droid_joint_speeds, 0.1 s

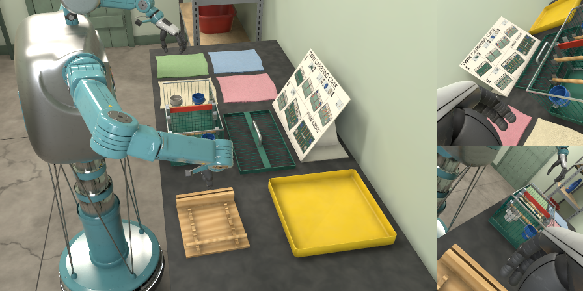R joints -1 96 -20 96 138 -62 -99, 334 -436 968, 1 5 -100, 15 99 5, 23, tips 15 28 124, 21 66 125, 4 66 126. L joints 66 85 -66 114 94 -46 -13, 446 340 1043, 7 -5 -100, -78 62 -9, 56, tips 15 -12 125, 21 -82 126, 4 -82 126. Torso joints 362. Base. Camera 25 -1385 1855, 27 75 -60, 94 -34 -1

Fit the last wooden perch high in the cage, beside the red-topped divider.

[0.06, -0.46, 0.05, -0.86, -0.27, -0.57, -0.45, 0.76, 0.000, 0.000, 0.000, 0.000, 0.000, 0.000, 0.000, 0.000, 0.000, 0.00, 0.00, 0.00, 0.00, 0.00, 0.00, 0.00, 0.42, 0.000, 0.000, 0.000, 0.000, 0.000, 0.000, 0.000, 0.000, 0.000, 0.000, 0.000, 0.000, 0.00]
